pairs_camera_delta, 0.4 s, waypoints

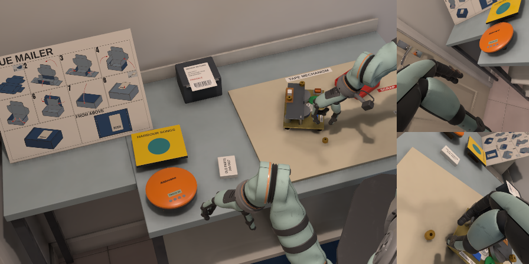R 343 -29 1596, 8 69 72, -99 -4 15, 12, tips 13 22 105, 13 57 105, 5 36 62. L 68 187 1251, 8 70 71, 91 23 -33, 81, tips 13 10 103, 18 -89 104, 3 -89 105. Base. Camera 1222, -8 -70 -71

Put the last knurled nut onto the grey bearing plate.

R: position x=+6 y=+31 z=+8 rotation rx=-1.4 ry=-13.1 rz=-13.4 grip=+1 thumb thumb_x=+0 thumb_y=+1 thumb_z=+0 index index_x=+0 index_y=+0 index_z=+0 middle middle_x=+0 middle_y=+0 middle_z=+0 | L: position x=+0 y=+0 z=+0 rotation rx=+0.1 ry=+0.0 rz=+0.0 | base forward=+0 left=+0 turn_left=+0.0
